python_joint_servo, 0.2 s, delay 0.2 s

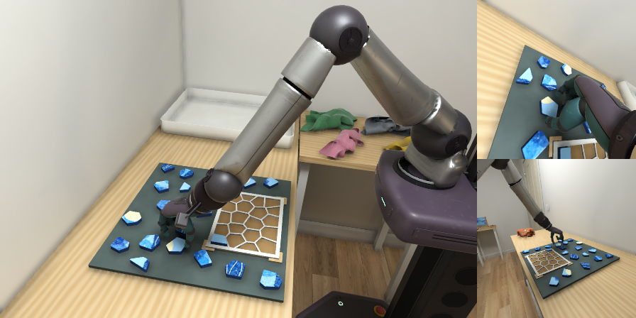R joints -19 55 5 90 96 -28 -64, 625 168 47, 2 0 -100, 94 -33 2, 31, tips 15 15 124, 15 79 126, 6 43 74, -9 40 66, -22 39 59. Torso joints 723. Base. Camera 401 736 659, 12 -84 -53, -98 -18 5
arm.servo_j([-0.340, 0.957, 0.089, 1.577, 1.684, -0.488, -1.123])
arm.gripper.move(0.031)
arm.move_thumb(0.015, 0.015, 0.124)
arm.move_index(0.015, 0.079, 0.126)
arm.move_middle(0.006, 0.043, 0.074)
arm.move_ring(-0.009, 0.040, 0.066)
arm.move_little(-0.022, 0.039, 0.059)
torso.move(0.723)
base.move(0.000, 0.000, 0.000)

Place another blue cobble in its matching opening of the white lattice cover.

arm.servo_j([-0.354, 0.999, 0.071, 1.563, 1.641, -0.476, -1.065])
